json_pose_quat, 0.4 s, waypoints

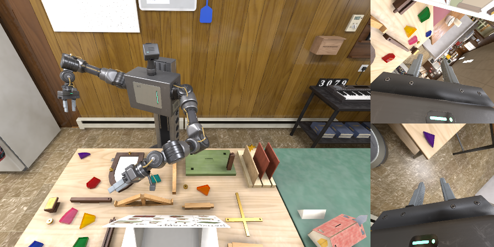R 438 -399 251, 40 8 -91, 92 -5 40, 39. L 765 227 222, 67 -61 -43, 59 9 80, 47. Base. Camera 1025 637 882, -73 -29 -62, -38 93 1
{"right": {"position": [0.438, -0.399, 0.251], "rotation": [0.112, 0.704, 0.679, 0.177], "gripper": 0.039}, "left": {"position": [0.765, 0.227, 0.222], "rotation": [0.527, 0.669, 0.515, 0.094], "gripper": 0.047}, "base": [0.000, 0.000, 0.000]}

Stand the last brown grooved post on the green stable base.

{"left": {"position": [0.790, 0.217, 0.189], "rotation": [0.489, 0.538, 0.686, 0.036]}}
